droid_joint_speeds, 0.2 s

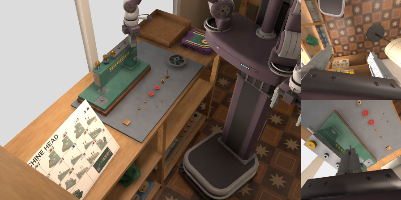R joints 38 48 -14 114 0 31 -27, 385 -442 288, 0 -1 -100, 18 98 -1, 4. L joints 36 -19 45 100 0 54 -36, 294 359 432, 0 0 -100, 0 100 0, 94. Torso joints 935. Base. Camera 1072 623 1230, -41 -55 -73, -80 60 -1

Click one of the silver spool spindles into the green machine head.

[0.02, 0.05, -0.12, -0.39, 0.03, 0.45, -0.75, 1.00, -0.01, 0.00, 0.00, 0.00, 0.00, 0.00, 0.01, 0.00, 0.000, 0.000, 0.000, 0.00]
